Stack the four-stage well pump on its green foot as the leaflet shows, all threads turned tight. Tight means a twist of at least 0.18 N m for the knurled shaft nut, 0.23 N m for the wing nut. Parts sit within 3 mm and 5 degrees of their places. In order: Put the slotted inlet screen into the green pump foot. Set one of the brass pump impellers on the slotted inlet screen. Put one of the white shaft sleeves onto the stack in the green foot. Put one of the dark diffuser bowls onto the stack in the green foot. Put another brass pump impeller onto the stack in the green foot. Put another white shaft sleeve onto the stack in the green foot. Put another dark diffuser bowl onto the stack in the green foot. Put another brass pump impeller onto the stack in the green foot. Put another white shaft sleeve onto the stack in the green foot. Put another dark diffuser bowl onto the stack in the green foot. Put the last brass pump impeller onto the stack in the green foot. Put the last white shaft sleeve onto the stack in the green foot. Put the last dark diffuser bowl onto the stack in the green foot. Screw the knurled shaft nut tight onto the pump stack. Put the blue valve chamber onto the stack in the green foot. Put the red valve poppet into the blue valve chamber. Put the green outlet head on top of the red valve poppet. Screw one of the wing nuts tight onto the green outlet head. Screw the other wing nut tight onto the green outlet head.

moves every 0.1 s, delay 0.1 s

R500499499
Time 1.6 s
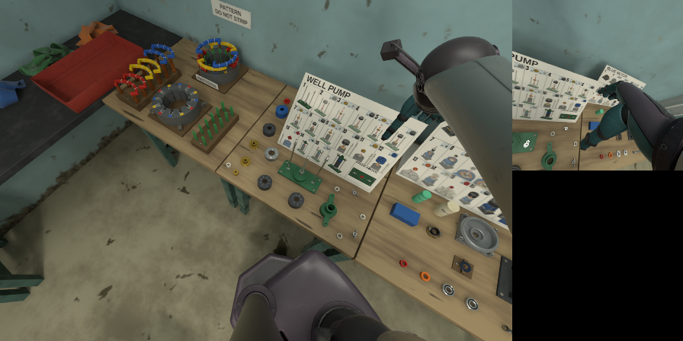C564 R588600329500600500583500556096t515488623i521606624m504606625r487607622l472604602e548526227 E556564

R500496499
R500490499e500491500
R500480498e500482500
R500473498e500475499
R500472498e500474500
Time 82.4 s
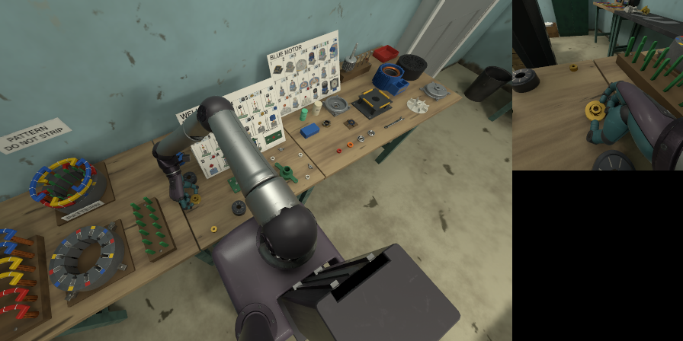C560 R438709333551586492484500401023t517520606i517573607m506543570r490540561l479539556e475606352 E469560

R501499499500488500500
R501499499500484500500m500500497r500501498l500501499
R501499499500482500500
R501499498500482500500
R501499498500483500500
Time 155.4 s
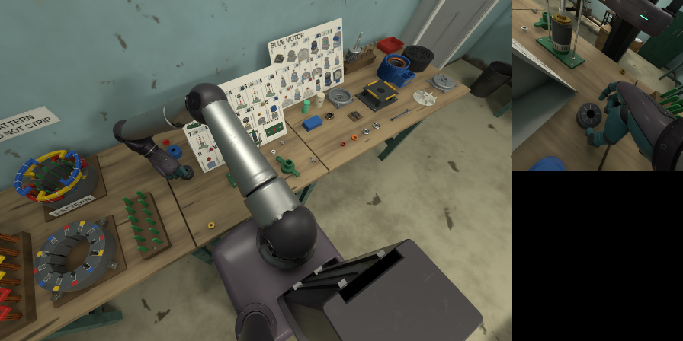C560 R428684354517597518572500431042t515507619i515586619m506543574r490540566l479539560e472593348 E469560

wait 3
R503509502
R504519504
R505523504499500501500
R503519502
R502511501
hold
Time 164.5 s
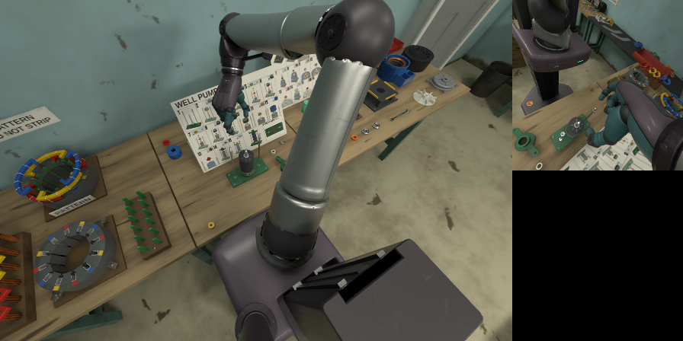C560 R488622359521597489452500412043t515507618i515587619m506543574r490540566l478539560e534542324 E469560

B500501500
B500509500
B500523500
B500539500
B500550501
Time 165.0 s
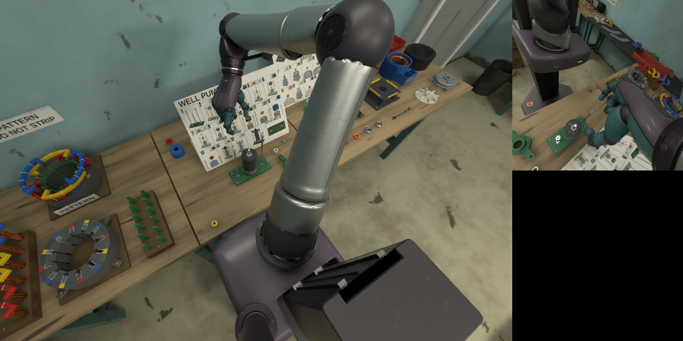C560 R488622359521597488452500412043t515507618i515587619m506543574r490540566l478539560e533542323 E469560

B500555501
B500553501
B499545500
B499532500
B500515500
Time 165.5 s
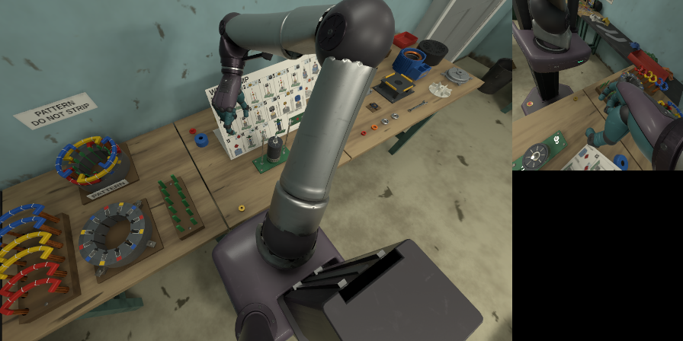C560 R489622359521597489453500412043t515507618i515587619m506543574r490540566l478539560e537542326 E469560

hold
hold
hold
hold
hold
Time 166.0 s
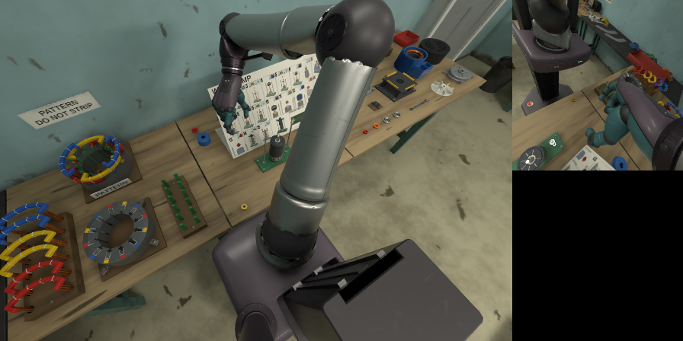C560 R488622359521597489452500412043t515507618i515587619m506543574r490540566l478539560e534542324 E469560

hold
hold
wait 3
R499499504500506500500t500505493i500494492
R497499508500512501500
R495499513501518501500t500505492i500495492
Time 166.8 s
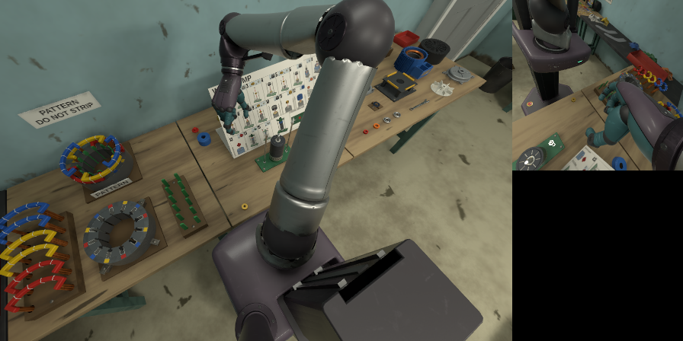C560 R488622360521597488451500413040t515509617i515585617m506543574r490540566l478539560e534542324 E469560

R494498516501522501500t500502498i500499500
R493498517501523501500t500505500i500496500m500500499r500500499l501500499
R493498517501524501500t500501501i500498500m500500501r500501500l501500500
R493498517501524501500t501505500i501495498m500500499r500501498l500501499
R493498517501524501500t501507499i501492497m500500497r500500497l500500497
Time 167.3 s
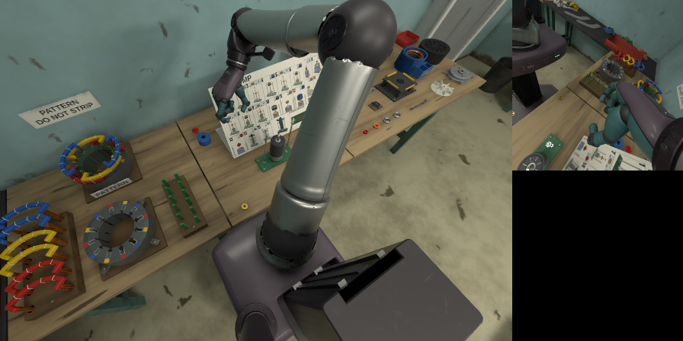C560 R485622366515597483426500432030t515516611i515578611m506543574r490540566l479539559e536542325 E469560

R493498517501524501500t501509498i501492497r500500497l501500497
R493499516501524501500t501508495i501494496m500500497r500500497l501501497
R493498516502524500500t500494498i499508500m500500503r500500502l500500502
R493498516502523500500r500500502
R493498516502523500500l500500502
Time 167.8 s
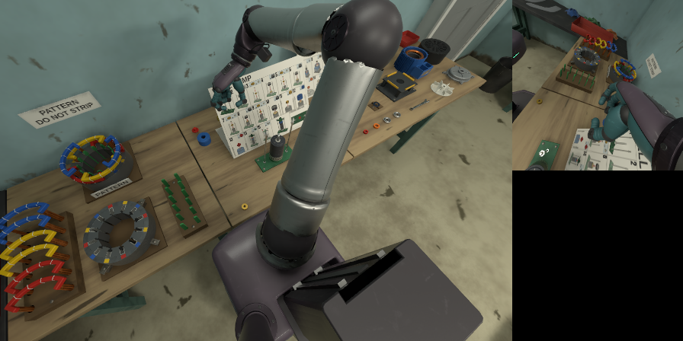C560 R481621374508598480407500464018t516524607i517571607m506543571r490540562l479540556e536541323 E469560

R493498516502523501500r500500502l500500502
R493498517502524501500
R493498516501524501500
R492498516501524500500
R492499516501524500500
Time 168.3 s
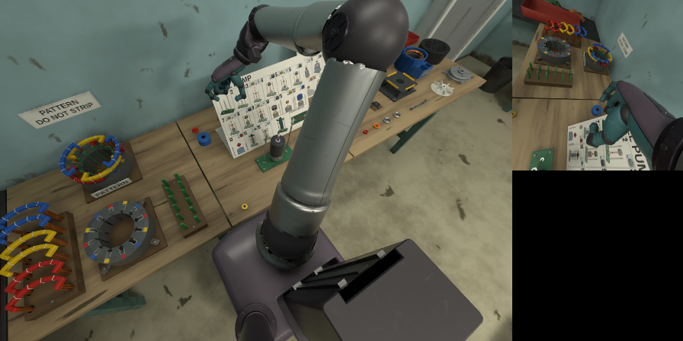C560 R478620381501598481400500496030t516516608i516579608m506543574r490540566l478539560e535539319 E469560

R492498516502524500500
R493498516502524500500
R494498516502524500500
R493498516502523499500
R493498516501523499500
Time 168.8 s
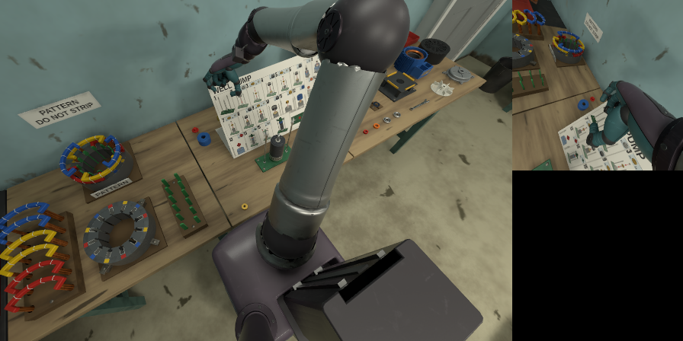C560 R474620390493598483407500536030t516516608i516579608m506543574r490540566l478539560e532536315 E469560

R492497516501523499500
R492498516502524500500
R492498515502524500500
R493498515502524499500
R493498516501524499500
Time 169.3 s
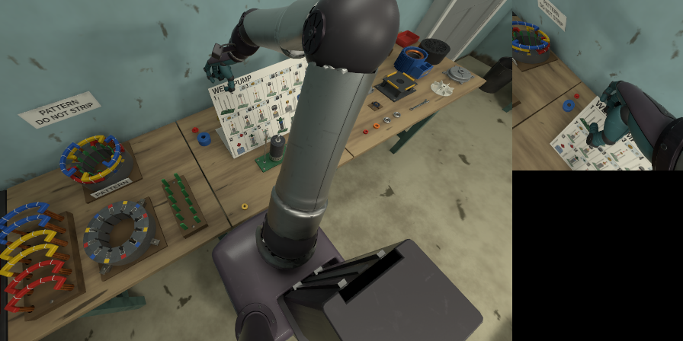C560 R470620397490599487423500564030t516516608i516579608m506543574r490540566l478539560e527534312 E469560

R492498516501524499500
R492498516501524499500
R492497516501523499500
R492497516501523499500
R492497516501524499500
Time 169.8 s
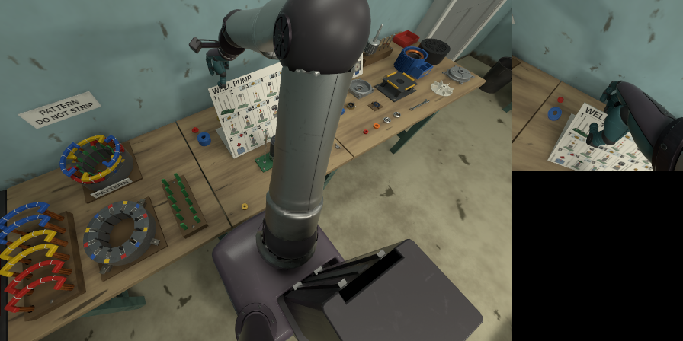C560 R466619405487599493455501589030t516516608i516579608m506543574r490540566l478539560e518533310 E469560

R492498516501524499500
R492498516501524499500
R493498516501524499500
R493498516501524498500
R492498516500524498500
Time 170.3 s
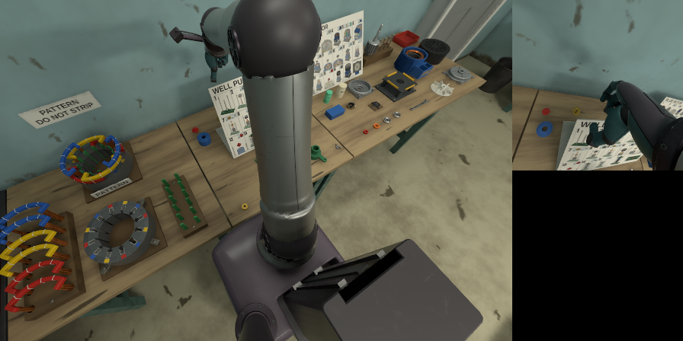C560 R463618413487599498489500599030t516516608i516579608m506543574r490540566l478539560e505534310 E469560

R492498516500524499500
R492498516500524499500
R492498517501524499500
R492498517500524499500
R492498516500524499500
